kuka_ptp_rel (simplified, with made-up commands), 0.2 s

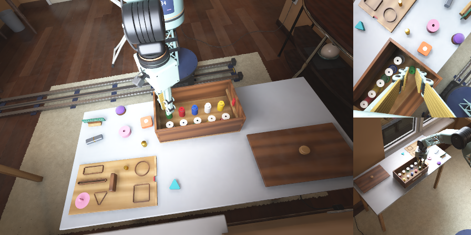R joints 4 59 80 0 41 57, 949 -68 822, 0 0 -100, -88 -48 0, 25. Torso joints 160. Camera 1353 -27 1363, -54 -2 -84, 13 99 -10

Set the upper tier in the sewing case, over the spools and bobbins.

PTP_REL {A1 0.15, A2 -1.87, A3 -0.41, A4 0.01, A5 2.20, A6 -0.41}
